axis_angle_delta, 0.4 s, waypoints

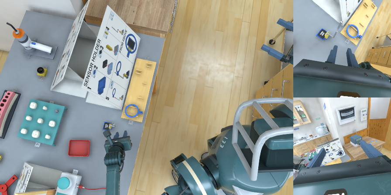R 353 -261 523, 89 45 -7, 45 -89 0, 110. L 377 364 95, 51 -35 -79, -33 -92 19, 30. Base. Camera 138 350 1385, 25 -13 -96, -48 -88 -1

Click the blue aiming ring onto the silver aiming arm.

right position: 0.0 0.0 0.0
left position: 1.3 -4.5 0.3; rotation: 0.03 0.51 0.86 24.6
